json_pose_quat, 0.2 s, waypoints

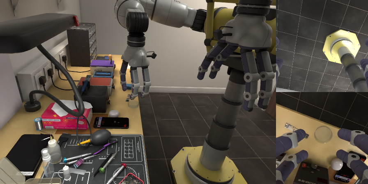R 624 -213 94, 0 0 -100, 14 99 0, 75, tips 29 -51 235, 29 50 234, -29 50 234, -29 -50 234. L 492 195 264, 0 0 -100, -26 -96 0, 202, tips 29 117 235, 29 -117 234, -29 -117 234, -29 117 234. Camera 1090 491 521, -51 -73 -46, -83 55 6
{"right": {"position": [0.624, -0.213, 0.094], "rotation": [0.002, 0.068, 0.998, 0.000], "gripper": 0.075, "thumb": [0.029, -0.051, 0.235], "index": [0.029, 0.050, 0.234], "middle": [-0.029, 0.050, 0.234], "ring": [-0.029, -0.050, 0.234]}, "left": {"position": [0.492, 0.195, 0.264], "rotation": [0.000, 0.991, -0.132, 0.000], "gripper": 0.202, "thumb": [0.029, 0.117, 0.235], "index": [0.029, -0.117, 0.234], "middle": [-0.029, -0.117, 0.234], "ring": [-0.029, 0.117, 0.234]}}

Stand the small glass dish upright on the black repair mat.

{"right": {"position": [0.624, -0.213, 0.079], "rotation": [0.000, 0.085, 0.996, 0.003], "gripper": 0.076, "thumb": [0.029, -0.050, 0.234], "index": [0.029, 0.051, 0.234], "middle": [-0.029, 0.051, 0.234], "ring": [-0.029, -0.051, 0.234]}, "left": {"position": [0.492, 0.195, 0.263]}}
